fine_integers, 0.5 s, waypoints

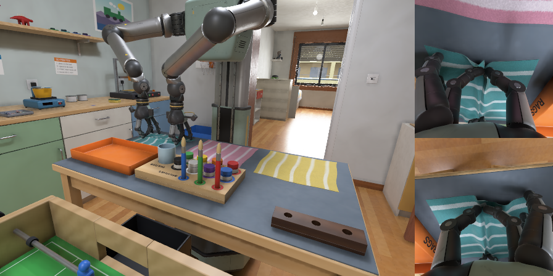R 374 -194 18, -1 0 -100, -99 -16 1, 1, tips 0 -13 144, 23 78 145, 0 6 144, -23 79 145. L 345 -1 17, -1 0 -100, 99 17 -1, 0, tips 0 10 144, 23 -78 145, 0 -6 144, -23 -88 141. Base. Camera 1027 662 318, -77 -56 -29, -59 80 2
37433,-19402,1772,23871,-20397,-142,127,0,-1331,14366,2303,7765,14497,0,567,14379,-2303,7928,14475,34520,-118,1721,-20173,-23947,98,0,0,1035,14368,2303,-7818,14469,0,-626,14411,-2303,-8782,14084,0,0,0

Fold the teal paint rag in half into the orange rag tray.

37287,-19479,2234,23840,-20368,-182,0,0,-788,14173,2303,7862,14483,0,77,14177,-2303,7823,14525,34415,-150,2263,-20166,-23926,130,0,0,535,14168,2303,-7722,14468,0,-16,14196,-2303,-8915,14019,2,1,3
